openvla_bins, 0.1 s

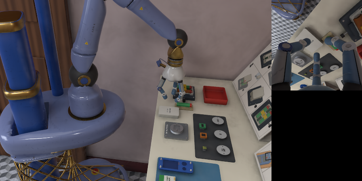R 151 22 1091, -1 84 54, 99 -6 11, 42, tips 0 -26 147, 26 15 146, -26 15 147. Base. Camera 681, 2 -84 -54

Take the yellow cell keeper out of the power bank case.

137 121 139 128 97 109 45 128 135 126 123 126 125 133 125 125 128 128 128
